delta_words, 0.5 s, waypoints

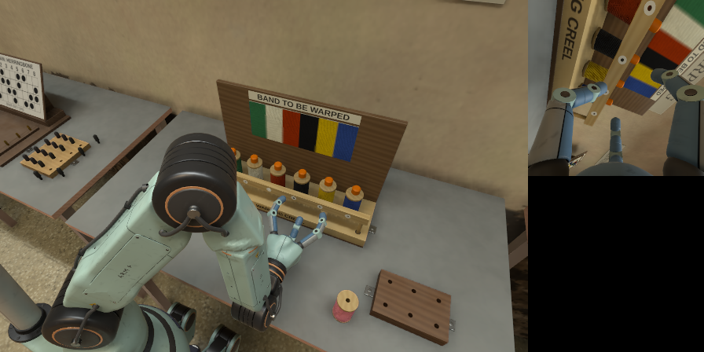R 66 640 429, 45 2 89, 7 -100 -1, 80, tips 0 -23 146, 53 31 147, -52 29 147. Base. Camera 753, -3 75 66, 100 4 0

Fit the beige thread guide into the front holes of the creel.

R right 3 up 29 near 21 open 12t500463501i500499500m500501500 B500500500
